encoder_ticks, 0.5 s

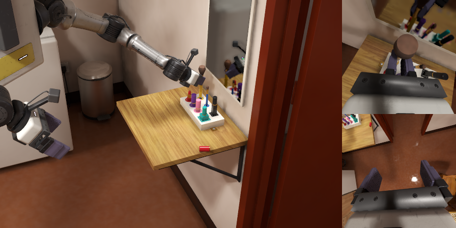R joints 59 55 -36 118 -93 80 2, 505 -226 1319, 38 56 -74, 80 -59 -4, 94. L joints -5 60 -12 87 2 -67 -85, 412 697 973, 29 77 -57, 94 -35 0, 13. Torso joints 517. Base. Camera 1188 -824 2016, -42 69 -58, 85 52 1
2714,2668,1639,3392,994,2953,2066,94,1992,2736,1910,3039,2067,1288,1077,13,517,0,0,2048

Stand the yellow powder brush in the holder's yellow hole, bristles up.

2714,2668,1639,3392,994,2952,2066,94,1993,2732,1908,3036,2063,1291,1080,9,517,0,0,2048
